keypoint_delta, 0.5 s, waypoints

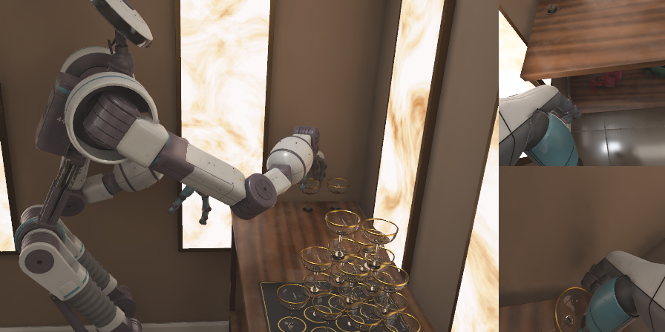R 274 892 2050, -1 100 1, 55 0 84, 109, tips 21 -7 153, 30 121 155, 6 123 155. L -195 986 1907, -31 87 -39, -81 -46 -37, 119, tips 21 14 152, 30 -130 154, 6 -130 154. Base. Camera 1732, 1 38 93, 100 -4 0

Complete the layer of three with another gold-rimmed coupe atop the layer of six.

R500516500516499526483499475t500513500i500482499m500483499 L500500500i500500500m500500500 B500500500
